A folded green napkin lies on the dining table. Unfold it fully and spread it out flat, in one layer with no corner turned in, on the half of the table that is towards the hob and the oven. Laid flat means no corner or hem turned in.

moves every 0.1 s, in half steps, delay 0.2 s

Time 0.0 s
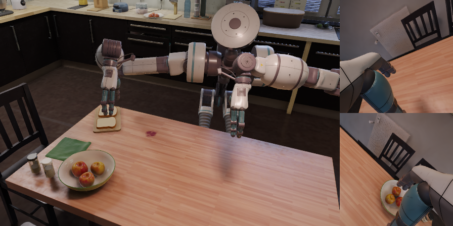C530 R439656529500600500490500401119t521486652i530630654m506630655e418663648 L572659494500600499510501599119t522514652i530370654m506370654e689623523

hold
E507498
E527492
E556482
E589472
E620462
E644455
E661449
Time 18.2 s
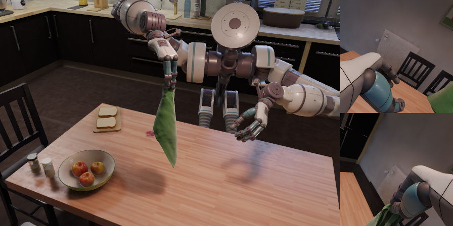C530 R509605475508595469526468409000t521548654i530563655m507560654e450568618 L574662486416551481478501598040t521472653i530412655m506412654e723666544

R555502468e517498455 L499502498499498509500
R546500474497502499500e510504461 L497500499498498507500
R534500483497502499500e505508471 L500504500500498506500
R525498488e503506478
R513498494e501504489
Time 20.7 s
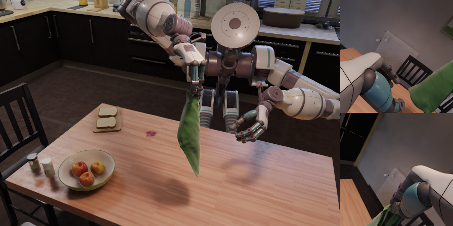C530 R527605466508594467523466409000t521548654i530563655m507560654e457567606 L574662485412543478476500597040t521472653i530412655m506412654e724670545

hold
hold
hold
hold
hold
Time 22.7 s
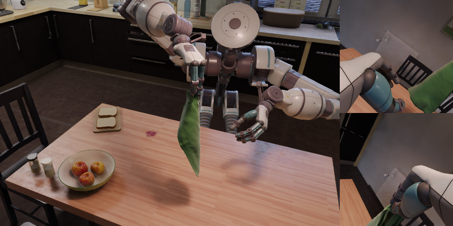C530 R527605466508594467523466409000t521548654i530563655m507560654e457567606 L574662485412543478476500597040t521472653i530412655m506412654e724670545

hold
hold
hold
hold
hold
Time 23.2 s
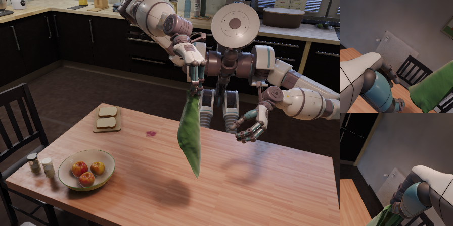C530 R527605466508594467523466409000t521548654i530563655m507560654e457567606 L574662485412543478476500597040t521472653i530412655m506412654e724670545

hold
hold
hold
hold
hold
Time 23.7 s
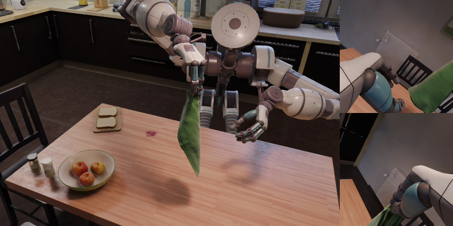C530 R527605466508594467523466409000t521548654i530563655m507560654e457567606 L574662485412543478476500597040t521472653i530412655m506412654e724670545

hold
hold
hold
hold
hold
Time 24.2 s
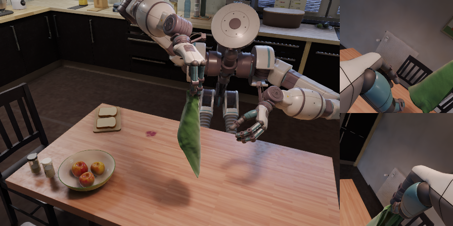C530 R527605466508594467523466409000t521548654i530563655m507560654e457567606 L574662485412543478476500597040t521472653i530412655m506412654e724670545

hold
hold
hold
hold
hold
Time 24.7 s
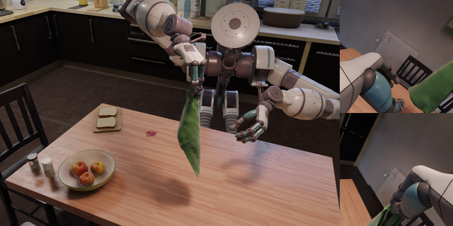C530 R527605466508594467523466409000t521548654i530563655m507560654e457567606 L574662485412543478476500597040t521472653i530412655m506412654e724670545

hold
hold
hold
hold
hold
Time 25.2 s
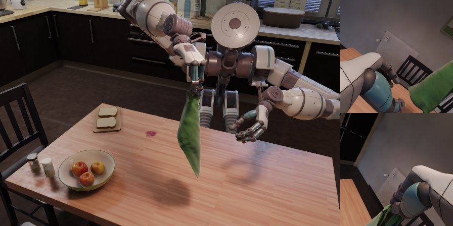C530 R527605466508594467523466409000t521548654i530563655m507560654e457567606 L574662485412543478476500597040t521472653i530412655m506412654e724670545

hold
hold
hold
hold
hold
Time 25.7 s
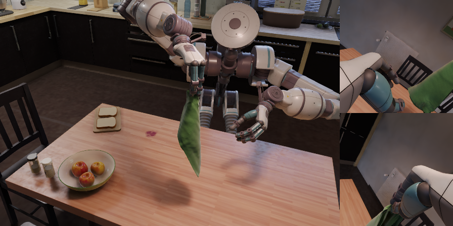C530 R527605466508594467523466409000t521548654i530563655m507560654e457567606 L574662485412543478476500597040t521472653i530412655m506412654e724670545

hold
hold
hold
hold
hold
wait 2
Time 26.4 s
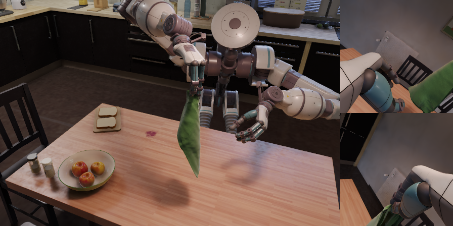C530 R527605466508594467523466409000t521548654i530563655m507560654e457567606 L574662485412543478476500597040t521472653i530412655m506412654e724670545

hold
hold
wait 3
R498500501499504498500e497502499 L498500501t500497500i500503500m500503500
R498500501501506497500e495506497 L497500499t500495500i500505500m500505500
R496500501501510496500e495506497 L496502499t500499500i500501500m500501500
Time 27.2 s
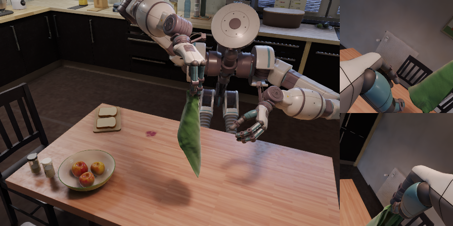C530 R527605466508594467522466409000t521548654i530563655m507560654e456567606 L574662485412543478476500597039t521472653i530412655m506413654e724670545

R494500500501512496500e496504499 L495502497501498502500t500491498i500506498m500503499
R494500500502516493500e493506498 L493502498t499500500i500502500m500501500
R492500502503520491500e494508496 L491502497t500498500i500502500
R490502503503526489500e501498502 L489504497498500501500t501489498i500507499m500504499
R490502501503528489500e511488507 L486504496498498501500t500501500i500499500m499500500
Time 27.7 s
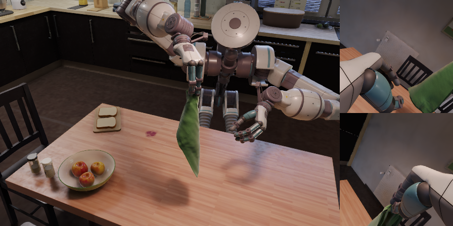C530 R525605466509594467509467406000t521548654i530563655m507560653e455568605 L573663485412542477475500597029t521467653i530418654m506416654e722670544

R490500503502532487500e509488503 L486504496t500503501
R489500504504534486500e503498497 L486504496501498502500m500498501
R486500502503536484500e502500493 L485504494501498502500
R486504502505536484500e500508487 L484506495501498502500
R488502502505536484500e506500487 L484506495499498503500
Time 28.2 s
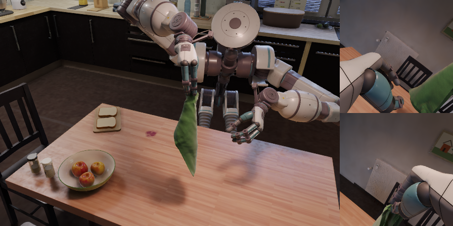C530 R522605467512594467479470407000t521548654i530563655m507560653e456567605 L569664484412541476474500596030t521467653i530417654m506417655e719673541

R489500504506536485500e513492489 L484506495499498503500
R489498504506536485500e510496484 L484504497499496503500
R489500504506536485500e508502480 L486504496
R486502502508536485500e510502478 L484504497
R488502502508536485500e508506472 L484506495500498500500
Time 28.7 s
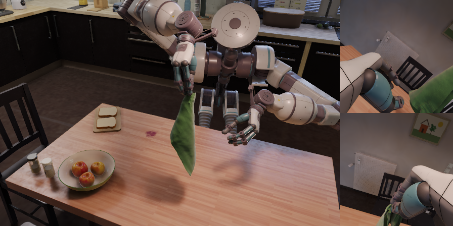C530 R519606467515593467448480417000t521548654i530563655m507560653e457568602 L565665482412539474471500596030t521467653i530417654m506416655e714675538

R488500502508536485500e511502475 L484502495499498503500
R488502502508536485500e516496478 L484504495499498503500
R489500504508536487500e512504473 L484504495501498502500
R489500504508536487500e512506471 L485504494501496502500
R486502502510536486500e517500474 L484506495
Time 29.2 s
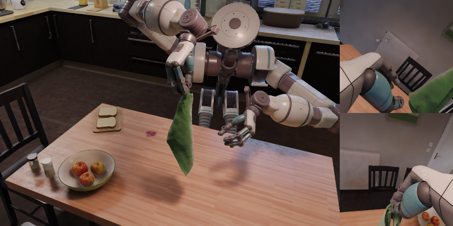C530 R516606468518593468425492435000t521548654i530563655m507560653e459568597 L561666481412538472470500595030t521467653i530417654m506416655e711677536

R488502502510536486500e514502472 L482506495499498503500
R488500502510536486500e510510467 L484504497
R488502502510536486500t505541480e512508471 L486506496499498503500
R486502502510536484500 L484506495
R489500504510536484500 L484506495500498500500
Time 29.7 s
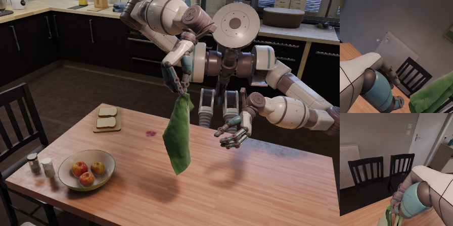C530 R513606469520593470407509464000t521548654i530563655m507560653e462570589 L557667480412536470468500595030t521467653i530417654m506416655e705680533

R489500504510536486500 L484504497500496500500
R488500502511536488500 L484504497
R488502502511536488500 L484504495499498503500
R486502502511534488500 L485506494499498503500e485504492
R488502502511532488500 L486504496
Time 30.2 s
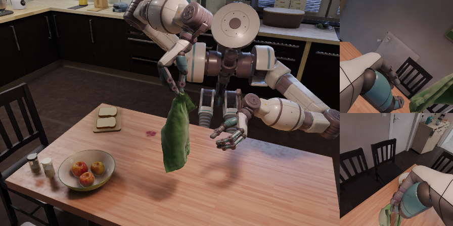C530 R511606470523593471403522493000t522548654i530563655m507559653e466569585 L553668479412536469466500594030t521467653i530417654m506416655e701682531

R488500502511530488500 L487502498501498502500
R490500503509526489500e508506480 L488502495
R492500502508522491500e502512480 L491504497
R494502500506518494500e500514481 L492502496498498501500
R494502500504516494500 L493502498
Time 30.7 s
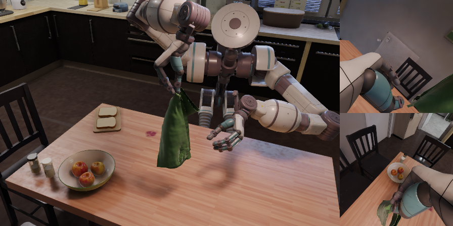C530 R508606470525593472408532521000t522548654i530563655m507559653e470569580 L550669477412535467465500594030t521467653i530417654m506416655e697683529

R496500501503512495500
R499500503503508497500e499508492 L496500499
L498500501
hold
hold
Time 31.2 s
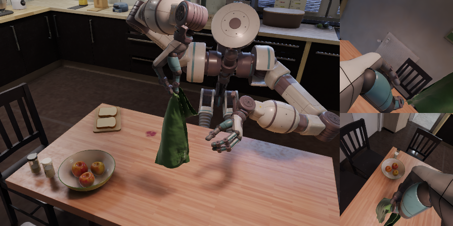C530 R507607471526593473411534531000t522548654i530563655m507559653e470571578 L549669477412534466464500593030t521467653i530417654m506416655e696684529

hold
hold
hold
hold
hold
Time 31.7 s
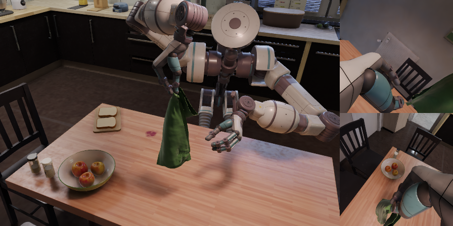C530 R507607471526593473411534531000t522548654i530563655m507559653e470571577 L549669477412534466464500593030t521467653i530417654m506416655e695684529

hold
hold
hold
hold
hold
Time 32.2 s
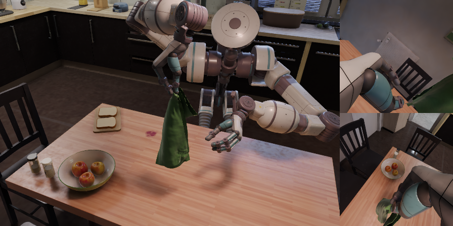C530 R507607471526593473411534531000t522548654i530563655m507559653e470571577 L548669477412534466464500593030t521467653i530417654m506416655e696684529

hold
hold
hold
hold
hold
